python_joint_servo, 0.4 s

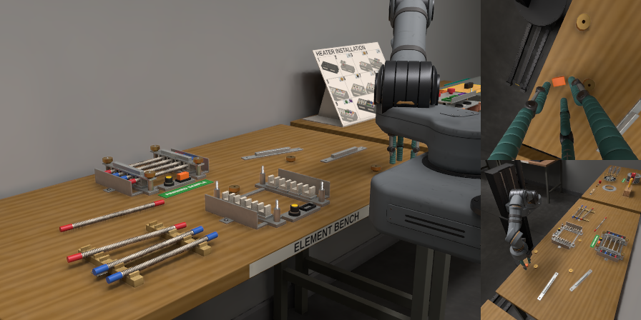R joints 18 45 55 70 -21 73 -61, 408 -433 41, -6 9 -99, 37 93 6, 46. Torso joints 741. Base. Camera -299 936 487, 66 -69 -29, -72 -69 -1
arm.servo_j([0.306, 0.781, 0.954, 1.216, -0.371, 1.276, -1.061])
arm.gripper.move(0.046)
torso.move(0.741)
base.move(0.000, 0.000, 0.000)

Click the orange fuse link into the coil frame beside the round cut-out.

arm.servo_j([0.302, 0.792, 0.997, 1.215, -0.353, 1.225, -1.041])
